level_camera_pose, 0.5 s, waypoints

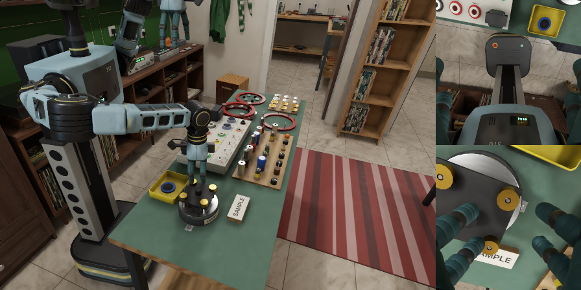R -50 547 641, 0 100 0, 0 0 100, 50, tips 19 -34 131, 19 32 132, -19 32 131, -19 -32 131. L -129 171 852, 0 100 0, -19 0 -98, 112, tips 19 66 131, 19 -66 131, -19 -66 131, -19 66 131. Base. Camera 680, 2 56 83, 100 -3 0
R487637410500600500500500600050t500500500i500500500m500500500r500500500 L468543463500600500481500402112t500500500i500500500m500500500r500500500 B500500500

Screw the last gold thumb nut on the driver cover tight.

R482616411500600500500500600064t500493500i500508500m500508500r500492500 B501500500
